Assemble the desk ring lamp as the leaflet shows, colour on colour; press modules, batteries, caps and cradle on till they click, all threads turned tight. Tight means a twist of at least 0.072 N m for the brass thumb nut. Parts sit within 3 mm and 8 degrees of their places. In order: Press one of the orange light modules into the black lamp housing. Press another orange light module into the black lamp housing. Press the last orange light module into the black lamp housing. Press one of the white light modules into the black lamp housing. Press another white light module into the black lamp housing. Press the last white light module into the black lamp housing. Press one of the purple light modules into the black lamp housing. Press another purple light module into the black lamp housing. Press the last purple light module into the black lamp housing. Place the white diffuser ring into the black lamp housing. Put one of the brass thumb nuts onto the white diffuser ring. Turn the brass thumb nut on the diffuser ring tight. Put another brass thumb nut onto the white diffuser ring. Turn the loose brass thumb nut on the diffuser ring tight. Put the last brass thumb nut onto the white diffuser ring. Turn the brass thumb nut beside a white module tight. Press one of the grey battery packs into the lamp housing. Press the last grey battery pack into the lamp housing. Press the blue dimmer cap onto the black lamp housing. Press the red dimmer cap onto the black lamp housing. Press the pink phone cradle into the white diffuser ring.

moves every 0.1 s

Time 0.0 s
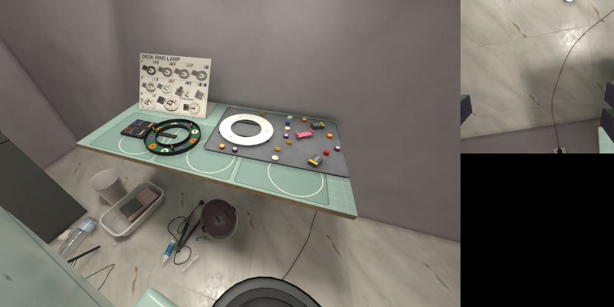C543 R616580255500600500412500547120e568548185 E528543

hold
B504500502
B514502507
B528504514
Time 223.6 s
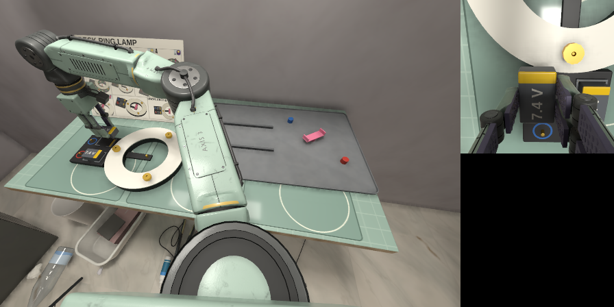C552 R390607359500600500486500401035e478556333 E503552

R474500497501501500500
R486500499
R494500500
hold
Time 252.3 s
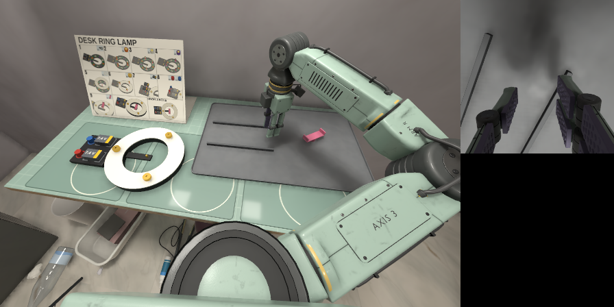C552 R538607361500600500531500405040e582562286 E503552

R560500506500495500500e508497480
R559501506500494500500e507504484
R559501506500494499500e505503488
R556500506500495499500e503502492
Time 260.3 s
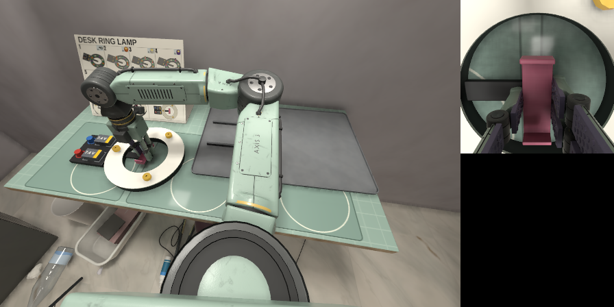C552 R426620343500600500599500485027e516561336 E503552

R500500500500501500509
R500500500500500500500
hold
R500498500
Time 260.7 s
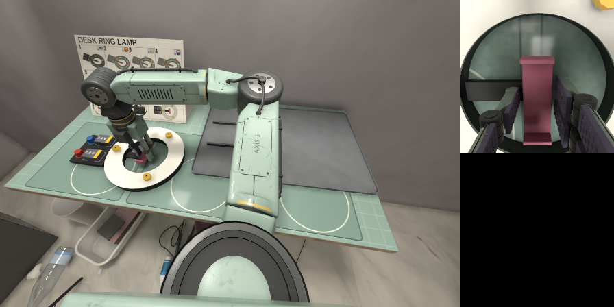C552 R426620343500600500599500484036e516561336 E503552

R500490499
R500478499e501486497
R501464499e500478495
R503455498
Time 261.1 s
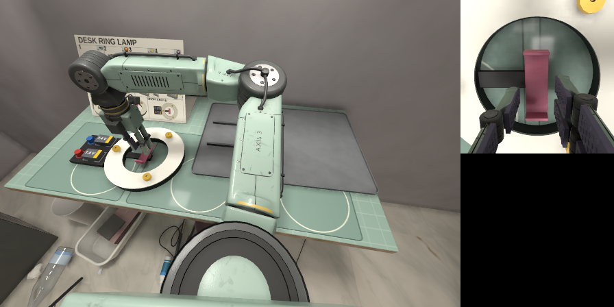C552 R427608343500600500599500484036e516556335 E503552

R508452490
R513453482500500500524e511477491
R518458476e516477489
R521467474e518482489
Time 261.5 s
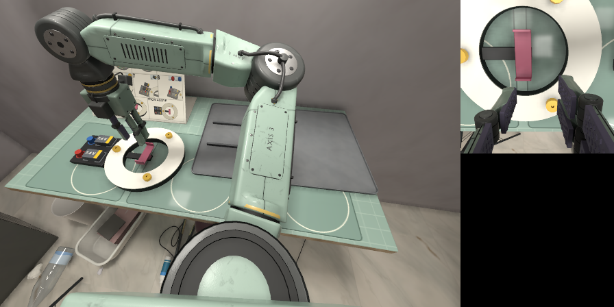C552 R433590335499600501599501484046e521547331 E503552

R518477479e515488491
R512484485
R506492492
hold
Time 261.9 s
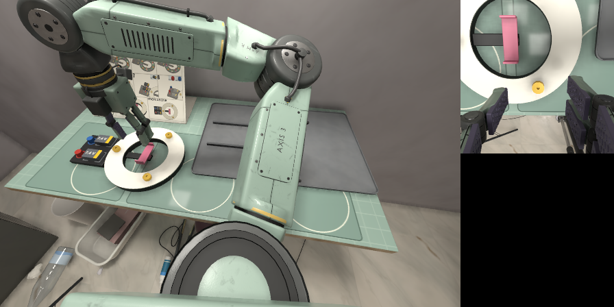C552 R437584329500600501599500484060e526543328 E503552

hold
hold
hold
hold
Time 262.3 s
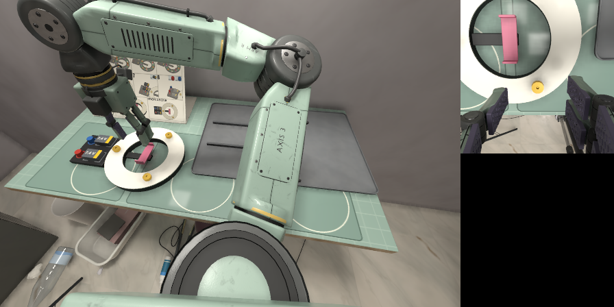C552 R437584329500600500599500484060e525543328 E503552

hold
hold
hold
hold
